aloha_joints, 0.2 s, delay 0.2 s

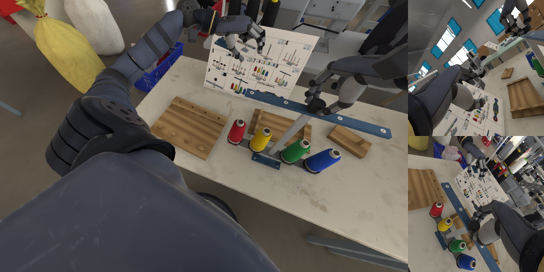R joints 102 30 -77 116 85 -72 39, 438 19 310, 1 1 -100, 63 78 2, 24, tips 15 27 124, 24 65 125, 6 65 125, -10 40 58, -21 40 52. L joints 31 62 -11 103 114 -54 -41, 546 269 278, 36 -49 -79, -45 65 -61, 44, tips 15 -17 125, 24 -77 125, 6 -76 125, -10 -40 66, -22 -39 60. Torso joints 605. Base. Head 44 60. Camera 98 46 559, 36 35 -87, 70 -72 0
[0.540, 1.080, -0.193, 1.800, 1.982, -0.950, -0.719, 0.46, 0.015, -0.017, 0.125, 0.024, -0.077, 0.125, 0.006, -0.076, 0.125, -0.010, -0.040, 0.066, -0.022, -0.039, 0.060, 1.788, 0.532, -1.348, 2.028, 1.481, -1.254, 0.684, 0.25, 0.015, 0.027, 0.124, 0.024, 0.065, 0.125, 0.006, 0.065, 0.125, -0.010, 0.040, 0.058, -0.021, 0.040, 0.052, 0.605, 0.000, 0.000, 0.000, 0.769, 1.048]

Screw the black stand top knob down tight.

[0.540, 1.081, -0.192, 1.801, 1.983, -0.950, -0.718, 0.46, 0.015, -0.017, 0.125, 0.024, -0.077, 0.126, 0.006, -0.076, 0.125, -0.010, -0.040, 0.066, -0.021, -0.039, 0.060, 1.944, 0.352, -1.460, 2.054, 1.329, -1.615, 1.582, 0.09, 0.017, 0.040, 0.120, 0.023, 0.059, 0.123, 0.006, 0.059, 0.123, -0.010, 0.041, 0.057, -0.021, 0.041, 0.051, 0.604, 0.000, 0.000, 0.000, 0.767, 1.047]
